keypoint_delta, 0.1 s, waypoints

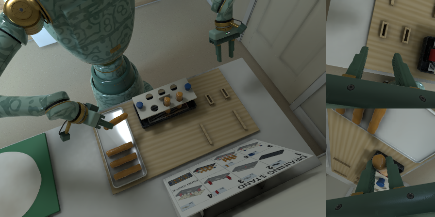R -226 750 309, 46 88 7, -81 40 43, 21. L 236 731 601, 18 89 -41, -92 0 -40, 44. Base. Camera 912, -2 89 45, 100 3 0

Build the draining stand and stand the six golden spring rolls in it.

R523478520492504489496504471 L499501501501500498501499499 B500500500
